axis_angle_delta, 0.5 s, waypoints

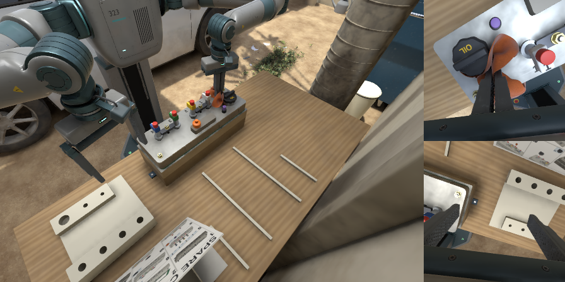R 566 -323 1054, 0 1 -100, 19 -98 -1, 128. L 473 126 949, 1 -1 -100, -35 -94 1, 3. Base. Camera 918 -356 1482, -43 43 -79, 70 72 1

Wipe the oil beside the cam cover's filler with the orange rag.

right position: 0.0 0.1 0.0; rotation: -0.03 -0.98 -0.20 0.4
left position: -1.8 -0.2 -0.4; rotation: 0.73 0.56 0.39 0.8; gripper: 0.5
base: 0.0 0.0 0.0
